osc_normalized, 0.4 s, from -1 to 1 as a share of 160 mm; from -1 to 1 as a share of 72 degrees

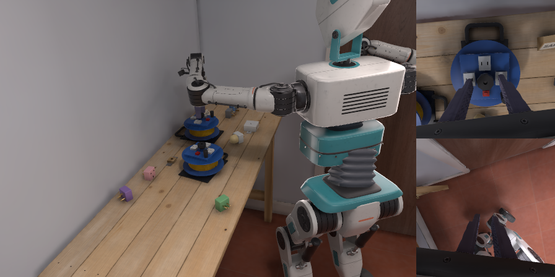R 329 -259 160, 0 0 -100, -87 -50 0, 25. L 537 426 125, 0 0 -100, 85 -52 0, 54. Base. Camera -960 732 794, 86 -19 -47, -25 -97 -7

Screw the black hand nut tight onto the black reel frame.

[0.000, 0.000, 0.000, 0.000, 0.000, 0.000, 0.61, -0.086, -0.123, 0.239, 0.000, -0.001, -0.002, -0.43, 0.000, 0.000, 0.000]
